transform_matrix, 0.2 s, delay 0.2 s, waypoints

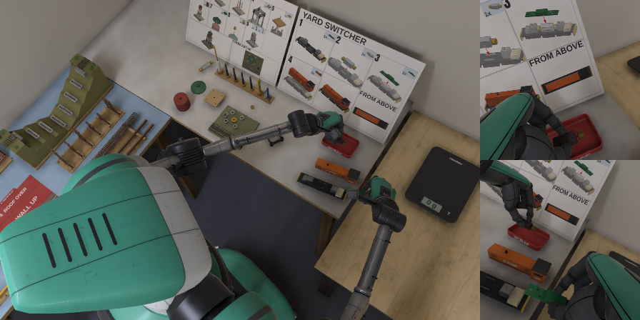R 556 -122 81, -12 32 -94, 94 35 0, 3, tips 15 34 124, 16 59 125, 6 46 62, -10 43 56, -22 41 51. L 649 60 70, 8 -34 -94, -97 -22 0, 4, tips 15 -33 124, 16 -59 125, 7 -45 63, -10 -42 56, -22 -42 51. Base. Camera 80 -299 1349, 21 37 -90, 73 -67 -11
right matrix: -0.327 0.938 -0.120 0.556 0.881 0.348 0.320 -0.122 0.342 -0.001 -0.940 0.081; gripper: 0.003; thumb: 0.015 0.034 0.124; index: 0.016 0.059 0.125; middle: 0.006 0.046 0.062; ring: -0.010 0.043 0.056; little: -0.022 0.041 0.051
left matrix: 0.208 -0.975 0.082 0.649 -0.913 -0.223 -0.341 0.060 0.350 -0.004 -0.937 0.070; gripper: 0.004; thumb: 0.015 -0.033 0.124; index: 0.016 -0.059 0.125; middle: 0.007 -0.045 0.063; ring: -0.010 -0.042 0.056; little: -0.022 -0.042 0.051
base: 0.000 0.000 0.000

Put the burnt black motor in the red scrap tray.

right matrix: -0.327 0.938 -0.120 0.556 0.881 0.348 0.320 -0.121 0.342 -0.001 -0.940 0.080; gripper: 0.000; thumb: 0.017 0.050 0.119; index: 0.018 0.046 0.121; middle: 0.006 0.045 0.063; little: -0.021 0.041 0.052
left matrix: 0.209 -0.975 0.080 0.666 -0.912 -0.224 -0.343 0.064 0.352 -0.001 -0.936 0.035; gripper: 0.000; thumb: 0.016 -0.044 0.120; index: 0.018 -0.049 0.122; ring: -0.011 -0.042 0.056
base: 0.000 0.000 -0.001
